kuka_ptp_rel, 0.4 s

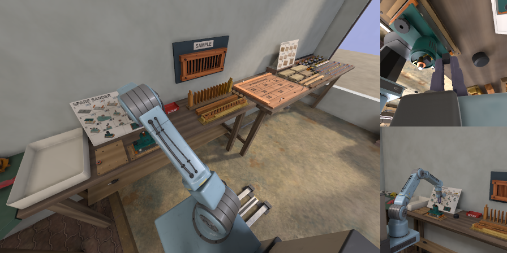R joints -20 45 -17 77 -9 70 -86, 659 97 141, 1 -5 -100, 94 -35 2, 11. Torso joints 523. Base. Camera 9 141 682, 61 -38 -70, -53 -85 0

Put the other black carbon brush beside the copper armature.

PTP_REL {A1 -8.01, A2 -3.32, A3 -9.07, A4 6.54, A5 3.34, A6 -1.19, A7 27.67}
GRIP(7.4)
